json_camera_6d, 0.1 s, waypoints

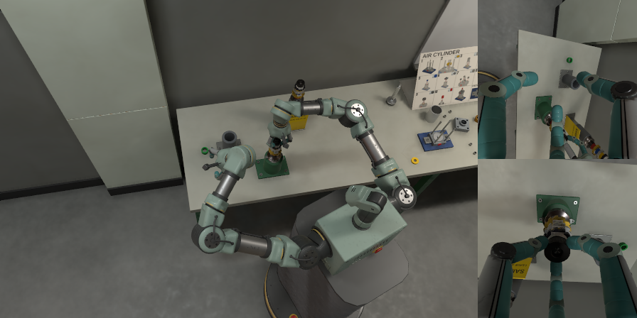R 161 -76 1870, -2 46 89, -96 -26 11, 31, tips 0 -23 146, 19 11 146, -23 11 146. L -73 16 1666, -35 9 93, -68 -71 -19, 60, tips 0 38 147, 33 -19 147, -33 -19 147. Base. Camera 2692, 2 -47 -88
{"right": {"position": [0.161, -0.076, 1.870], "rotation": [-0.282, 0.849, -0.447, -0.959, -0.259, 0.114], "gripper": 0.031, "thumb": [0.000, -0.023, 0.146], "index": [0.019, 0.011, 0.146], "middle": [-0.023, 0.011, 0.146]}, "left": {"position": [-0.073, 0.016, 1.666], "rotation": [-0.645, 0.699, -0.307, -0.680, -0.709, -0.186], "gripper": 0.060, "thumb": [0.000, 0.038, 0.147], "index": [0.033, -0.019, 0.147], "middle": [-0.033, -0.019, 0.147]}, "base": [0.000, 0.000, 0.000]}

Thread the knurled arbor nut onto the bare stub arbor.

{"right": {"position": [0.159, -0.076, 1.872], "rotation": [0.093, 0.885, -0.457, -0.996, 0.074, -0.059], "gripper": 0.038, "thumb": [0.000, -0.027, 0.147], "index": [0.023, 0.013, 0.146], "middle": [-0.026, 0.013, 0.146]}, "left": {"position": [-0.073, 0.016, 1.666], "rotation": [-0.645, 0.698, -0.309, -0.680, -0.710, -0.184], "gripper": 0.061, "thumb": [0.000, 0.039, 0.147], "index": [0.033, -0.019, 0.147], "middle": [-0.032, -0.019, 0.147]}, "base": [-0.001, -0.001, 0.000]}
